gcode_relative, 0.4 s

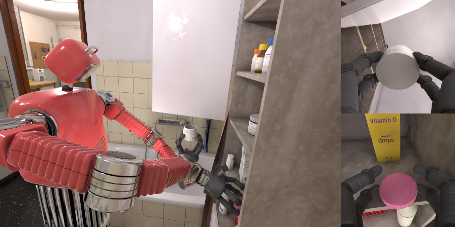R 723 -86 35, 92 -11 -38, -11 -99 0, 48, tips 19 -32 147, 18 32 146, -18 38 147, -18 -38 147. L 516 106 179, 0 0 100, -98 -19 0, 41, tips 19 28 146, 18 -29 146, -18 -29 146, -18 29 146. Camera 521 -605 487, -13 95 -29, 99 14 4

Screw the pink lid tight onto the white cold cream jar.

T1 G91 G1 X-53.7 Y8.3 Z43.1 A0.0 B0.1 C4.9 S49.0
T1 M100 (middle) 0.0 -4.9 -1.4
T1 M100 (ring) 0.0 4.2 -0.8
T2 G91 G1 X0.0 Y0.0 Z0.0 A0.0 B0.0 C0.0 S26.6
